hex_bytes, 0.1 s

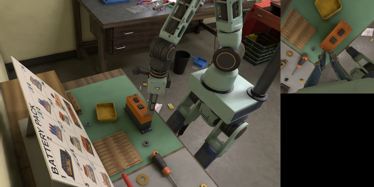R 116 670 656, 0 100 0, 3 0 100, 14. Base. Camera 795, 7 67 74, 99 -11 0

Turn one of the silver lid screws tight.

7FE7FD8007FC7FC544E68800800800
